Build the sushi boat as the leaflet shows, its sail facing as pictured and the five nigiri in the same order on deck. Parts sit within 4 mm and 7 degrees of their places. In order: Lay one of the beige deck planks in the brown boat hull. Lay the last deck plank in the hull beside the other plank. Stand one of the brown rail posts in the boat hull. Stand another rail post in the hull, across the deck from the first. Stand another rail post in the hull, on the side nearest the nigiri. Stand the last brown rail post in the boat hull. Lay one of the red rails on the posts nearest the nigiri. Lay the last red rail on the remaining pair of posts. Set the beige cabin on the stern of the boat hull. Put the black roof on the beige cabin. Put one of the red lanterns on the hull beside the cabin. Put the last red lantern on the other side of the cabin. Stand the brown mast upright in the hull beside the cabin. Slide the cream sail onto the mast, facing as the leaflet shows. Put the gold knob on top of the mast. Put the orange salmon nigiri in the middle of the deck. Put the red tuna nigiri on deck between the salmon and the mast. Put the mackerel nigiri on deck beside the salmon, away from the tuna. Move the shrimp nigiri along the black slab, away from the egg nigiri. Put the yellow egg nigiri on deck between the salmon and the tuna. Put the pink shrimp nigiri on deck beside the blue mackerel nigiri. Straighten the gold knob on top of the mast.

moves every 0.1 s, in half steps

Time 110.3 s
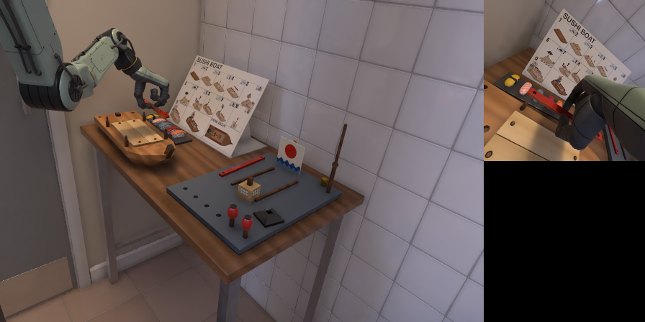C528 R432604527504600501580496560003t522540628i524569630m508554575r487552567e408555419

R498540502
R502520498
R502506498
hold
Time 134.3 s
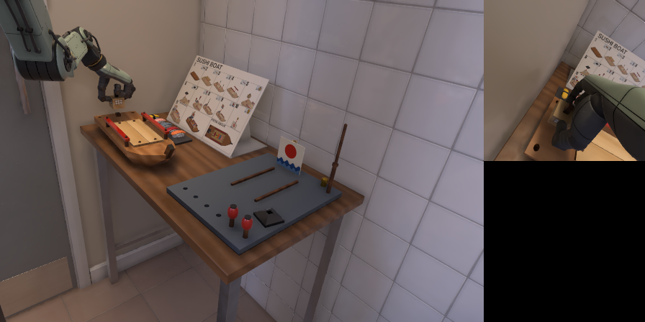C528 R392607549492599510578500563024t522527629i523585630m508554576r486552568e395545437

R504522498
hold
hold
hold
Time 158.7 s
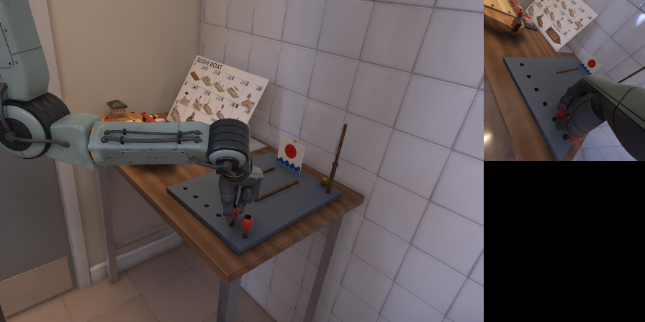C528 R508617409500600500533500594020t519537649i531575650m508576649r487549574e417561382

R500498500t501505499i499497499r500501498
R500484500
R500464500
R500444500498498502500r500500499
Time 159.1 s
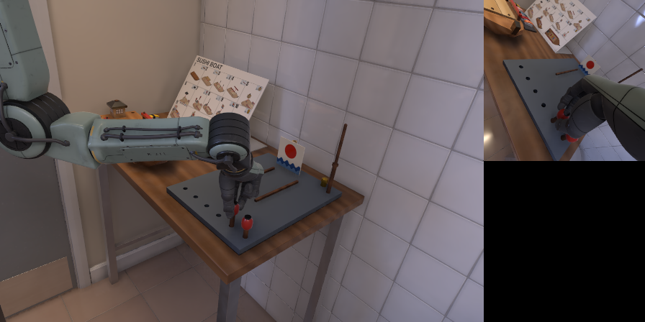C528 R508613409500600500533500594019t519537649i531575650m508576649r487550572e417561382

R498432504498496502500
R488424521500494502500t502506499i499496499m500498500r500501499
R474426540500492504500r500501499
R458448562498492504500r500501498
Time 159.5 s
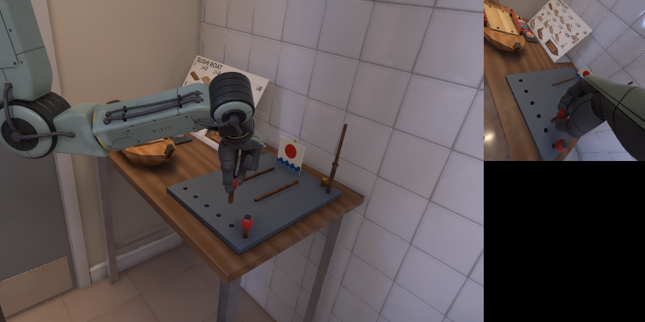C528 R505596413499600499529501596019t520537649i531575650m508576650r487551571e419561383

R446474581498492504500
R441490589500492504500
R439496589500494504500
R441498589502494504500
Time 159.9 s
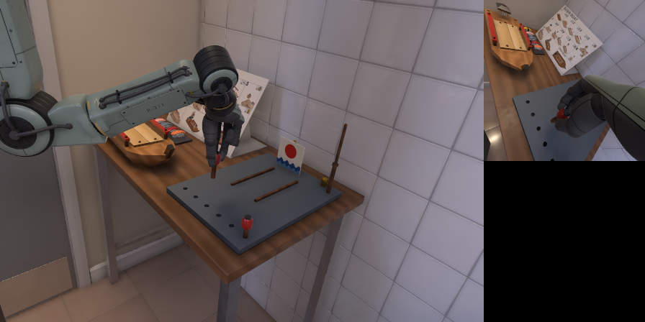C528 R493592432497600497523504597019t520537649i531575650m508576650r487551569e413561384

R441500589502492502500
R439498589500492502500
R439498589500494504500
R439498591502494504500
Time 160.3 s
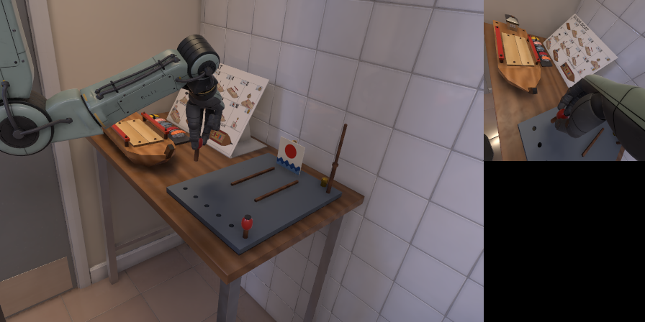C528 R479592452495600495518506598019t520537649i531575650m508576650r487551569e411561385

R441498591502494502500
R441498589500494502500
R441498589500492504500
R441498591502492504500
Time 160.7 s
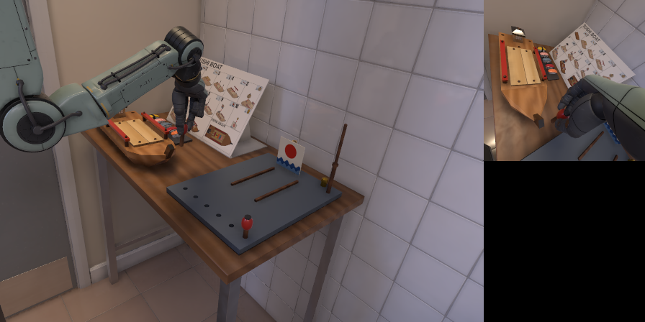C528 R466591472494600493513507599019t520537649i531575650m508576650r487551569e413561388

R441498591502494502500
R439498591500494502500
R439496591500492504500
R441498589502492504500
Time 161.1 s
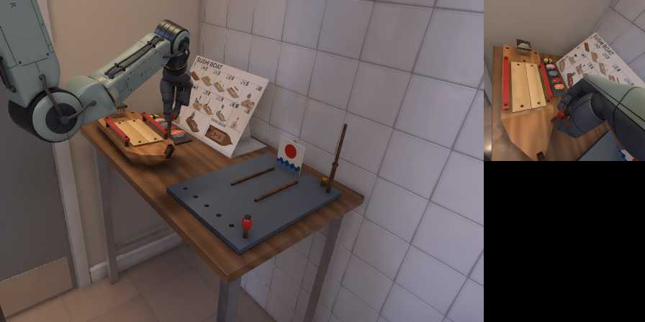C528 R453590492492599492507509599019t520537649i531575650m508576650r487551569e417560398

R441498589502494502500
R441498591500494502500
R439496591500494504500
R441496591500494502500
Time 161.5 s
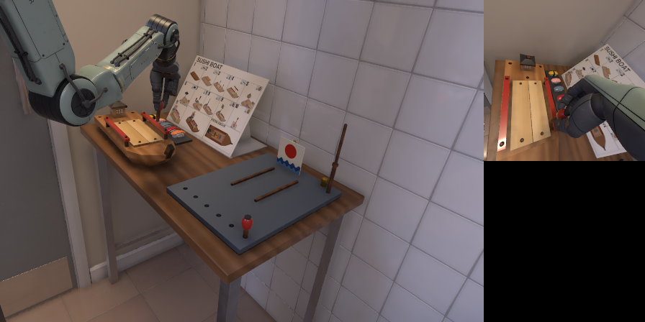C528 R440590511491599490502510599019t520537649i531575650m508576650r487551569e419557411

R441498589500492502500
R439498589500492502500
R441496591500494502500
R441496591500494502500
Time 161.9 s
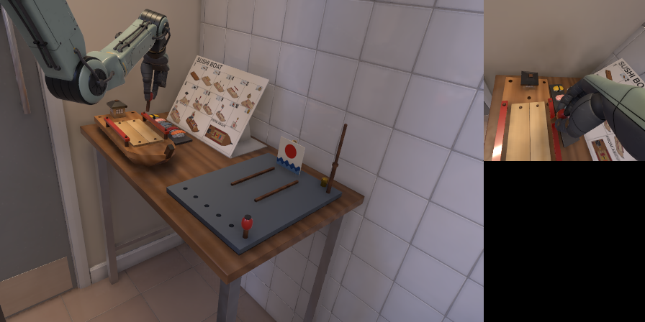C528 R426589531490599488497512599019t520537649i531575650m508576650r487551569e418550427

R441498591502494502500
R441498589500494504500
R441496587500494502500t500506498i500496499m499497499
R446500579502494502500
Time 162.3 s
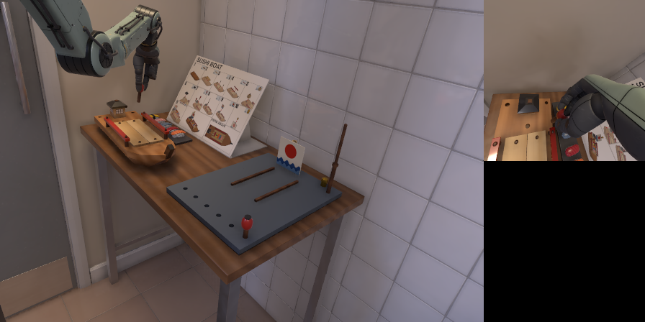C528 R413589551489598486491513599019t520537649i531575650m508576650r487551569e416540445

R453506572502494502500
R462518559500494502500
R476542540500494502500
R490560521
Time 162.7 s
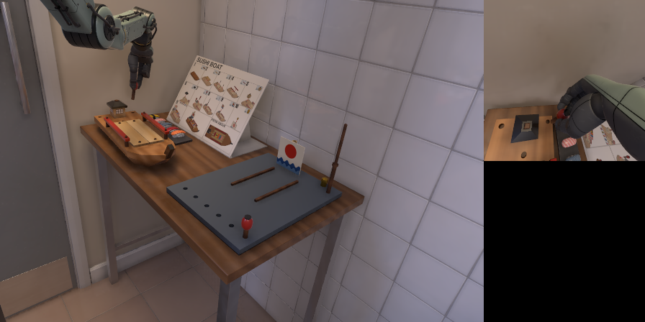C528 R404593564488598484486515598019t519537648i531575650m507575650r487551569e413527459

R497554508502498500500
R500538500
R502520500
hold
